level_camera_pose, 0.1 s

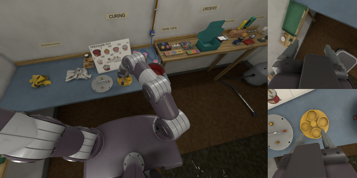R -97 768 580, -7 91 41, 99 1 16, 60. L -606 505 107, -49 86 12, 79 39 47, 94. Base. Camera 882, 0 87 50, 100 0 0
R476692395493591541599501516060 L349626277451586512579539547094 B500500500

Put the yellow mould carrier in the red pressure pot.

R477694397493591541599500516060
